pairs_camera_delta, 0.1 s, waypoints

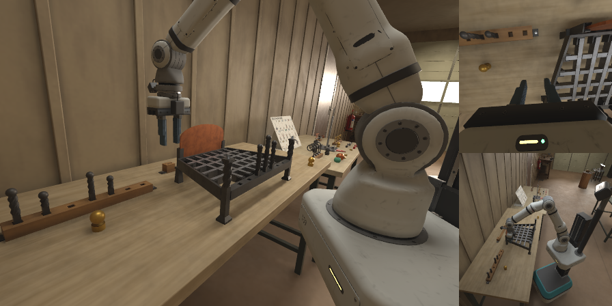R -172 -37 620, -6 96 26, 60 -17 78, 36. Base. Camera 329, 7 -96 -26

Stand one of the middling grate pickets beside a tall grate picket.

position x=-112 y=+32 z=-33 rotation rx=-0.6 ry=+0.0 rz=+0.4 | base forward=+0 left=+0 turn_left=+0.0
